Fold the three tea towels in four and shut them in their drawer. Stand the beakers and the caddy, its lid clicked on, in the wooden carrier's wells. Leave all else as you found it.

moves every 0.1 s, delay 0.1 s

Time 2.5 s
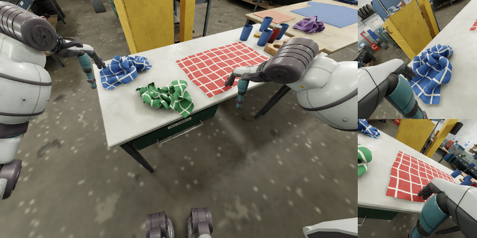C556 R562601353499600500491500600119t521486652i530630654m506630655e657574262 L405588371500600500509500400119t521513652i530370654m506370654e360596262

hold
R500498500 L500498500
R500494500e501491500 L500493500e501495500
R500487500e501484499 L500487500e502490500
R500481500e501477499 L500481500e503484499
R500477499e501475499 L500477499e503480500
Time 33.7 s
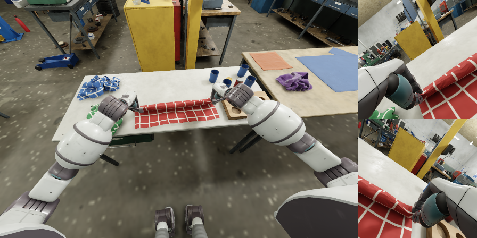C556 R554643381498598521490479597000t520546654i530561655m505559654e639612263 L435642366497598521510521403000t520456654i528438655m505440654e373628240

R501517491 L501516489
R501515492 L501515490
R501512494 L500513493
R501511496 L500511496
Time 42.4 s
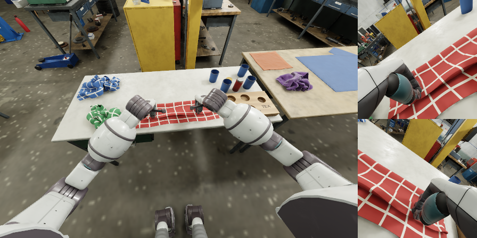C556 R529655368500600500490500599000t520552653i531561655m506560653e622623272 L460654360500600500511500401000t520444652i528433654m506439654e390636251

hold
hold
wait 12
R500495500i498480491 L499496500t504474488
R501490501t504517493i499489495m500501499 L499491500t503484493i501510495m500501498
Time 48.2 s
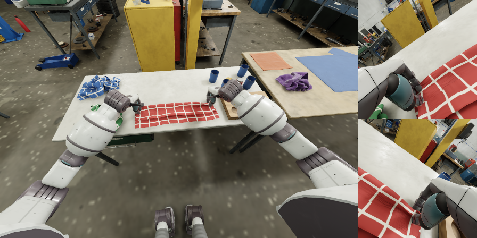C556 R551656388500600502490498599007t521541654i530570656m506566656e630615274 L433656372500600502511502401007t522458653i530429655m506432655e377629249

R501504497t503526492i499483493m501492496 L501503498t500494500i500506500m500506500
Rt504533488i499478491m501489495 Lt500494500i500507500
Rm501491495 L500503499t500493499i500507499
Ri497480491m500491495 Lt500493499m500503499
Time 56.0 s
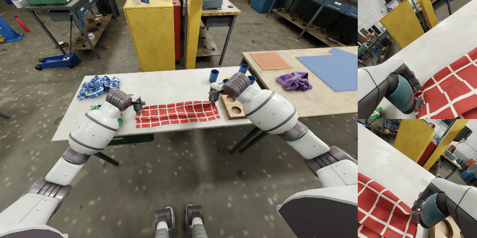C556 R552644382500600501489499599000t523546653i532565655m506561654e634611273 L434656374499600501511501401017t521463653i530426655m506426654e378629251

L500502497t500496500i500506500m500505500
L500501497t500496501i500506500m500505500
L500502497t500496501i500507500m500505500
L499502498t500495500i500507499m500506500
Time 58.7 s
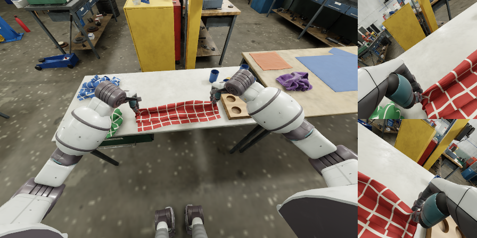C556 R553639377500600498489502599000t523546653i532565655m506561654e637608273 L435639364500600498511498401000t520452653i530437655m506440654e374626252

R502482485494500500500 L502479482495500500500
R501482484495500499500e503494503 L502481482495500500500
R502483485496500499500e502495502 L502484484495500499500
R501486487496500500500 L501487487495500499500
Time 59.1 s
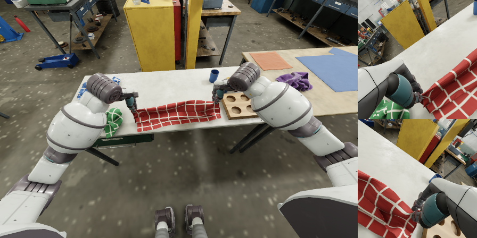C556 R554632371501600491490509599000t523546653i532565655m506561654e639605275 L436631356500600491511491401000t520452653i530437655m506440654e372623254

R502489490497500500500 L501491490
R501493493497500500500 L501494493498500500500
L501497496
L500499499499500500500
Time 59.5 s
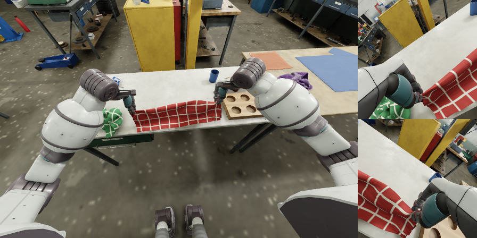C556 R554627366501599487490513599000t523546653i532565655m506561654e640603275 L436627352501599487511487401000t520452653i530437655m506440654e372622255

R500500500
hold
hold
hold
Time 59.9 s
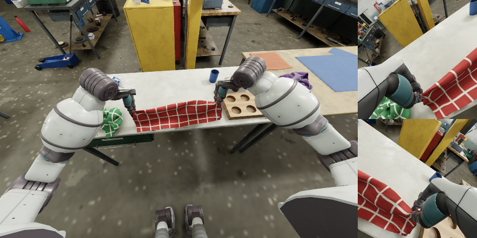C556 R554627366501599486490514598000t523546653i532565655m506561654e640603275 L436627351501599486510486402000t520452653i530437655m506440654e372622255

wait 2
R499503504 L499502504
R499505508 L499505509
R499509513 L498509515
R499511517 L498511518
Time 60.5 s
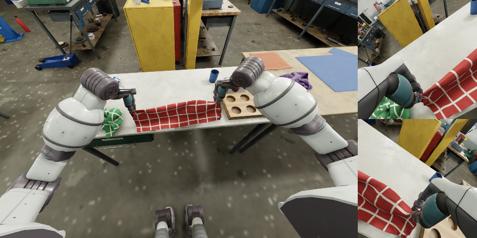C556 R554628368501599486490514598000t523546653i532565655m506561654e639603276 L436628354501599486511486402000t520452653i530437655m506440654e372622256

R499513519 L498513520
R498512519 L498512520
R498512518 L497512520
R499512518e489508507 L497512519
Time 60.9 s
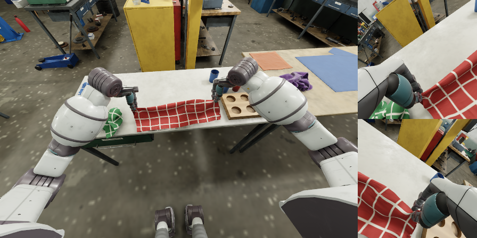C556 R553633376501599485490515598000t523546653i532565655m506561654e636605279 L435633362501599485510485402000t520452653i530437655m506440654e374623259

R499513518 L497514519
R498513518 L498514519
R499513519 L497513520
R499513519 L497513519
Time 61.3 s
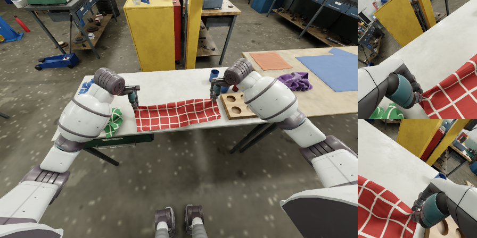C556 R553638383501599485490515598000t523546653i532565655m506561654e632607282 L434638369501599485510485402000t520452653i530437655m506440654e377623262

R499514518 L497514519
R498514517 L498514518
R498514518 L498514519
R498513519e487506507 L498513519
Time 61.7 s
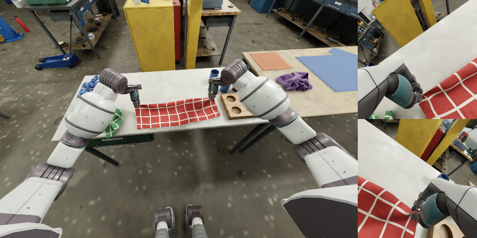C556 R552644390501599485490515598000t523546653i532565655m506561654e628609285 L433644377501599485511485402000t520452653i530437655m506440654e380623265

R499513519e487506508 L497513520
R498513519e488505508 L497512520
R499513519e489504509 L498512520
R498510520e489501510 L498510520
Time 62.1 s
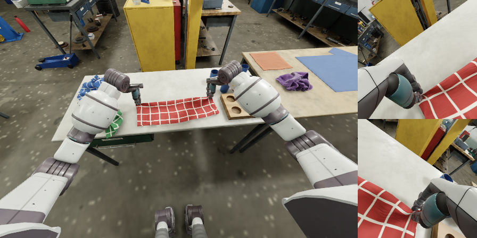C556 R551650398501599485490515598000t523546653i532565655m506561654e623611289 L432649385501599485511485402000t520452653i530437655m506440654e383624269

R498510518e494495511 L498509519
R498508516e500489512 L498508517
R499506512e501491509 L499506512
R500504508 L499504508
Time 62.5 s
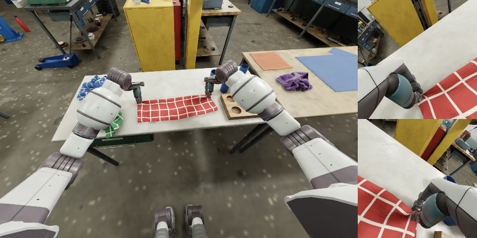C556 R551653405501599485490515598000t523546653i532565655m506561654e620609294 L431653393501599485511485402000t520452653i530437655m506440654e386623273

R500502504501500500500 L499501505
R500501501
hold
hold
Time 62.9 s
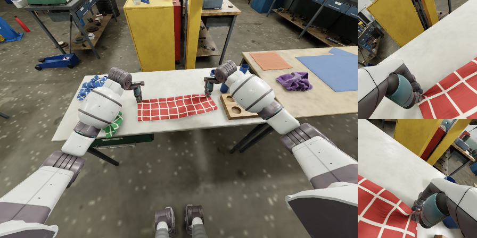C556 R550654407501599486490514598000t523546653i532565655m506561654e619608295 L431653395501599486511486402000t520452653i530437655m506440654e387623275

R500500501t502525490i497485493m500495496 L500500501t504476490i499517492m500504497
R500500503t500504497i498505499m500512500 L500500502t502497498i500495501m500487501
R500500504t499480501i499528502m500530501 L500500503t501521501i501474501m500469502
R500500503t499470501i499531500m500534501 L500500503t502530501i501470500m500463502
R499500503t499468501i499527499m500527500 L500500503t501532501i501474499m500474500
